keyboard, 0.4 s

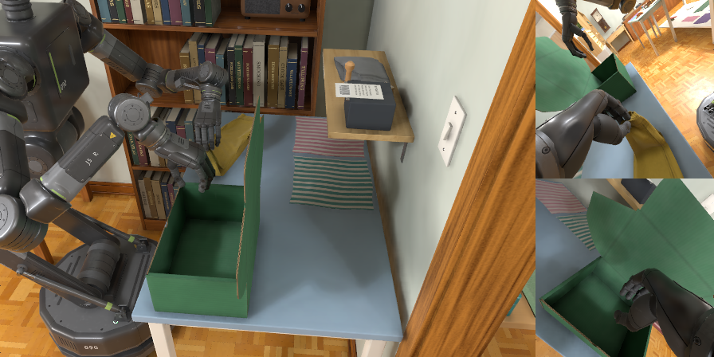R -166 621 768, 0 100 0, 99 0 11, 30, tips 15 24 124, 21 69 125, 4 70 125, -12 70 122, -28 72 109. L -187 749 1104, -1 98 -20, 6 20 98, 0, tips 16 -45 121, 20 -59 125, 4 -58 124, -12 -55 122, -28 -57 109. Base. Camera 1623, 1 62 78, 100 -1 0

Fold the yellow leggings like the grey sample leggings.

L> d6 r8 w33 k5
